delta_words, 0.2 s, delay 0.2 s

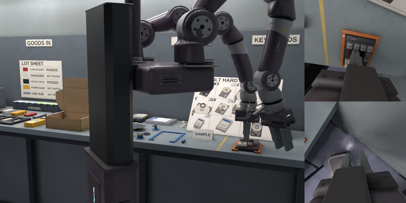R 421 296 997, 31 95 5, 43 -9 -90, 28. L 392 356 1306, -1 100 1, 92 1 -38, 0. Base. Camera 1245, 0 15 99, 100 0 0

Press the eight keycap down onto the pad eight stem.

R right 0 tipaway 0 L left 2 down 16 tipaway 0 open 1 B500500500
